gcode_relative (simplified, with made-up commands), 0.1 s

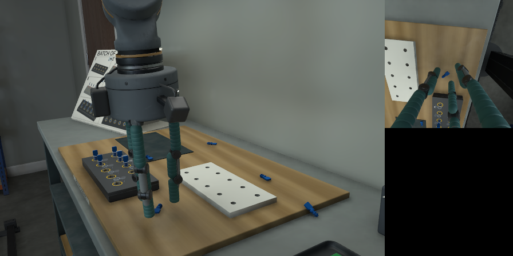R 398 -143 46, 5 4 -100, -67 -74 -6, 44. Base. Camera 223 -592 278, 47 85 -25, 87 -49 -4

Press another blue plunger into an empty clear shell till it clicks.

G4 P0
